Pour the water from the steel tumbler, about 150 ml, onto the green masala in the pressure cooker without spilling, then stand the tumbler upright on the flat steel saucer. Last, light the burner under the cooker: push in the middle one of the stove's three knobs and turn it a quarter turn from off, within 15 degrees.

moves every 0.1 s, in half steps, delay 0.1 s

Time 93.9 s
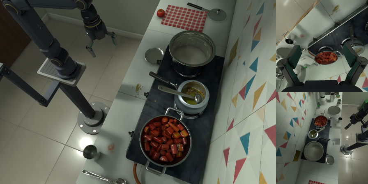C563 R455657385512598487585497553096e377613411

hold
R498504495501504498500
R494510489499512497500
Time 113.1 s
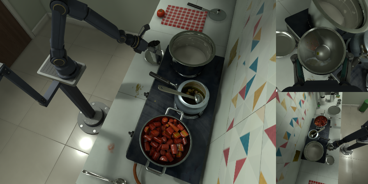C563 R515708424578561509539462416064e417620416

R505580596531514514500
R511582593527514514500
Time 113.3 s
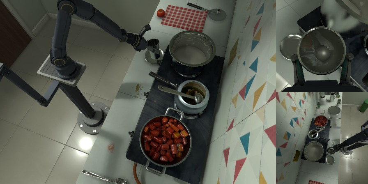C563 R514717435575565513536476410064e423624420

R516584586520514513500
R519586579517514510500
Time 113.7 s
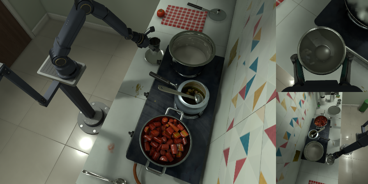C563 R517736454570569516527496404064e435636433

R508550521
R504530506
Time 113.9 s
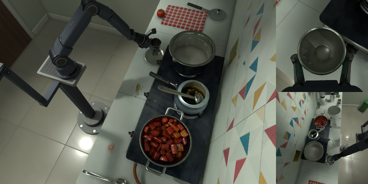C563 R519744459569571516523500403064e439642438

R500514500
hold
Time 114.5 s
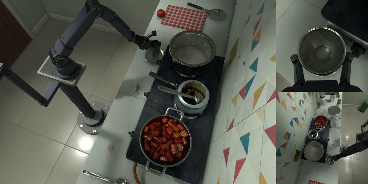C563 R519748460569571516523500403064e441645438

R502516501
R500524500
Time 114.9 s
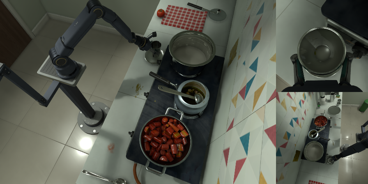C563 R519751460569571516523500403064e443648439

R500516500500500500532
hold
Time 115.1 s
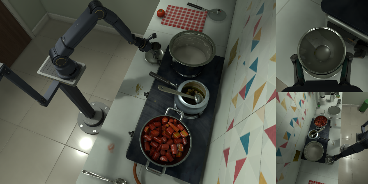C563 R519754460569571516523500403064e444649439

hold
hold
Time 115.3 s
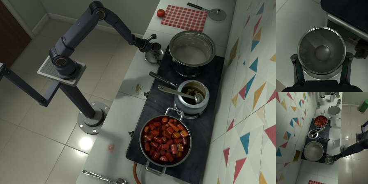C563 R519755460569570516523500403064e444650439

hold
hold
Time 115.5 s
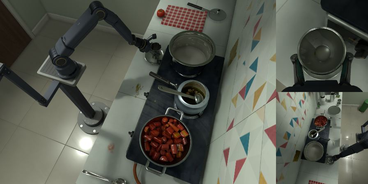C563 R519755460569571516523500403066e444650439

hold
hold
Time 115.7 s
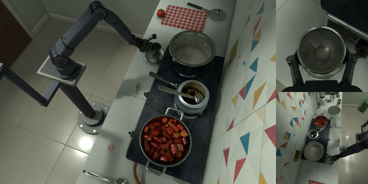C563 R519755460569571516523500403080e444650439

hold
hold
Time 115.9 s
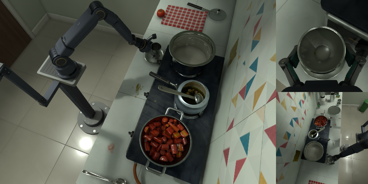C563 R519755460569571516523500403095e444650439

hold
hold
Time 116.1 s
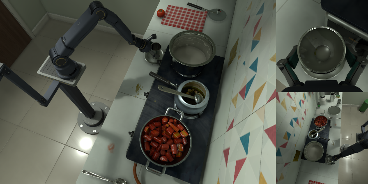C563 R519755460569571516523500403096e444650439

R496492500
R488480497
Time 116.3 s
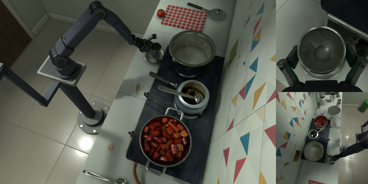C563 R519755460569571516523500403096e444650439

R478460495502500501500
R467446492504502502460
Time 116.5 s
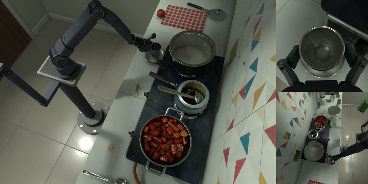C563 R518753460569571516523500403096e443648439

R445442486510504502460
R427448476516506503460
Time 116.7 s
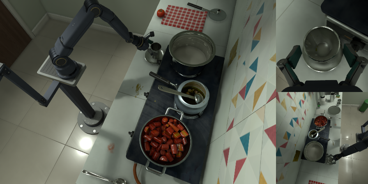C563 R514747459569571517523501403096e439642437

R423474457519512506500
R427500439516518509500
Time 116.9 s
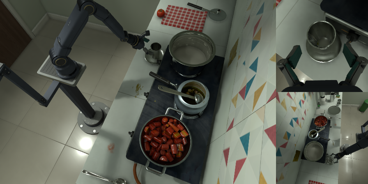C563 R506741456568570520520507402096e435635431

R442514419509520509500
R462518404502522510460
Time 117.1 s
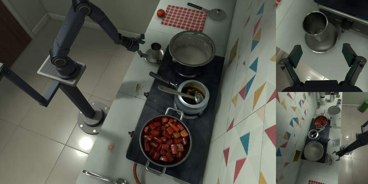C563 R498740450567571520514514402090e432631425

R473520398497524507460
R479522396495524506460
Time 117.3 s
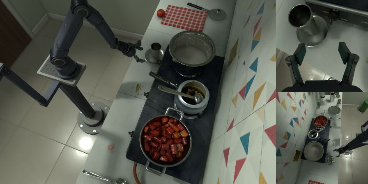C563 R494742439566573515505516401074e432630421

R484522394493522506500
R486520395491522505500
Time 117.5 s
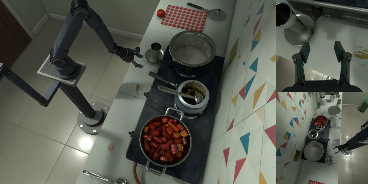C563 R491744428566575508496514401055e433630417

R486520395491522505500
R488520396492522503500
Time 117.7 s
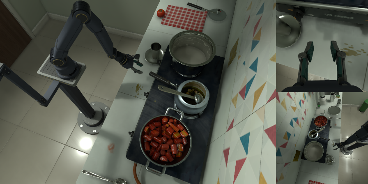C563 R490747416565576500488511401037e435631414

R488520396490522502500
R489518398490522502500
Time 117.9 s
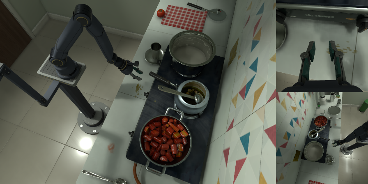C563 R489749405564577493480508402034e436632410

R493518409490518502500
R498520427493516501500
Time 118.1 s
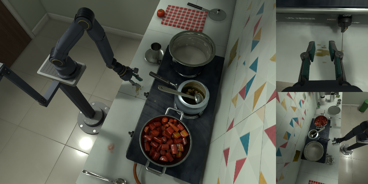C563 R488751393562577485472504404034e438634407

R500520452496510500500
R503514475496504500500
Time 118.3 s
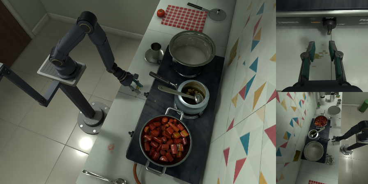C563 R487753385561577479466502406034e440636404

R502508490497502501500
hold
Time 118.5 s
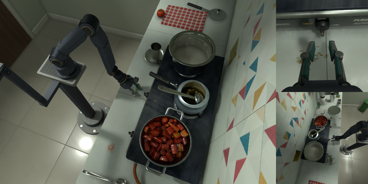C563 R488755382560576477465500406034e442638403

hold
R500500500
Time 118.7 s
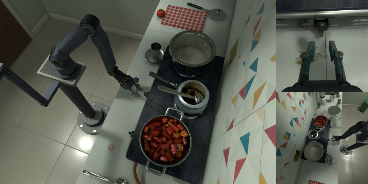C563 R488755381560577477464500407034e442638403

hold
R508500497
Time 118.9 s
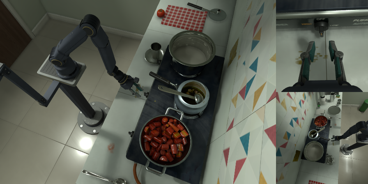C563 R488755381560577477464500407034e442638403

R516502494
R521504492
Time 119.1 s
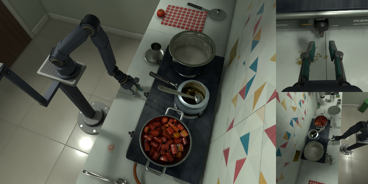C563 R489755381560577477464500407034e443639403

R526504492500500500490
R523504493
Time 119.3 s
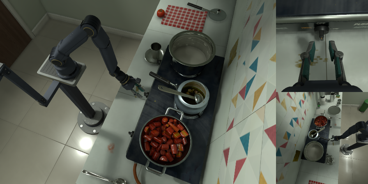C563 R491756380560577477464500407034e443639403

R516504494
hold
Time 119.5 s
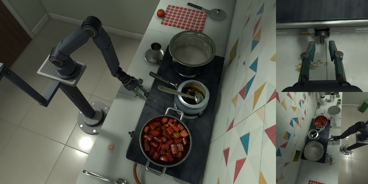C563 R494756380560577477464500407034e444640402

hold
R500498500500500500468
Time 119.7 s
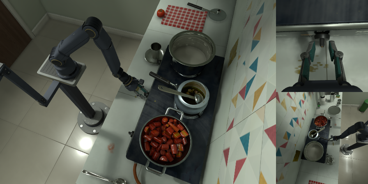C563 R495757379560577477464500407032e444641402

hold
R500500500
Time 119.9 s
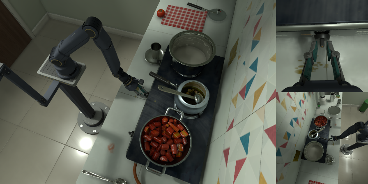C563 R494757379560577477464500407018e444641402

hold
hold
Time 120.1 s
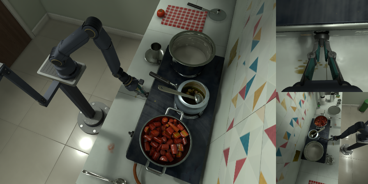C563 R494756379560577477464500407010e444641402

hold
hold
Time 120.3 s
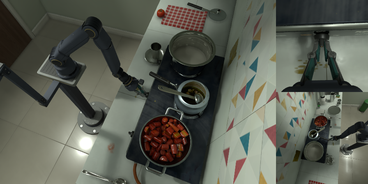C563 R494756379560577477464500407009e444641402

hold
R506500501
